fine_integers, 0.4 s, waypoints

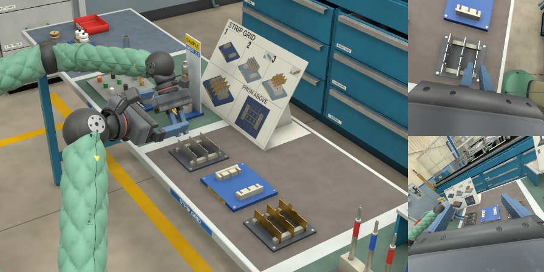R 567 -372 387, 94 30 -18, 24 -93 -26, 110. L 773 -21 83, 4 -57 -82, -100 -7 0, 16. Camera 108 -1406 1026, 40 75 -53, 88 -47 0
56713,-37185,38679,-21724,-373,-17282,11000,77256,-2122,8310,19420,-18184,6079,1555

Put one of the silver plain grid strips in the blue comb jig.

56704,-37172,38689,-21723,-384,-17296,11000,77514,-5530,3317,19430,-18182,6068,1555
